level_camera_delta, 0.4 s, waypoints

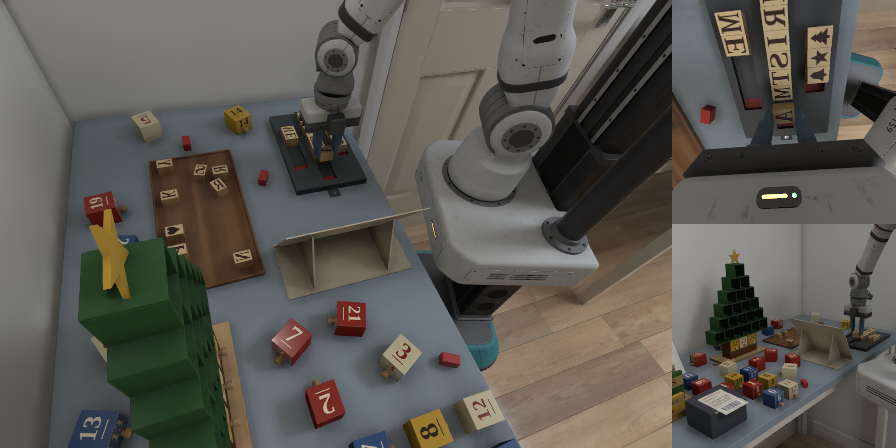R 41 544 611, 0 100 0, 94 -1 33, 29. Base. Camera 601, 9 79 60, 99 -11 0

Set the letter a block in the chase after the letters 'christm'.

R500521500500501500471
